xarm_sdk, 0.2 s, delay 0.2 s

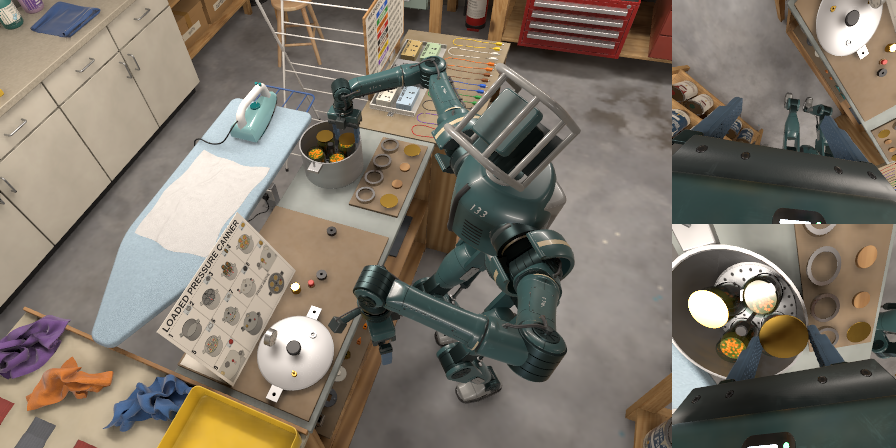R 316 -579 184, -1 0 -100, -82 57 1, 64. L 440 288 423, 0 0 -100, 0 -100 0, 110. Base. Camera 527 724 1409, -5 -61 -79, -97 23 -11
right.set_servo_cartesian([315.7, -579.1, 184.1, 179.6, -0.1, -124.9])
right.set_gripper_position(497)
left.set_servo_cartesian([440.1, 288.3, 422.6, 179.8, 0.3, 0.0])
left.set_gripper_position(850)
base.move(0.0, 0.0, 0.0)

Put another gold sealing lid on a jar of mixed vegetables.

right.set_servo_cartesian([406.1, -605.6, 199.2, 180.2, -0.1, -136.3])
right.set_gripper_position(464)
left.set_servo_cartesian([440.2, 288.3, 422.3, 179.8, 0.3, 0.0])
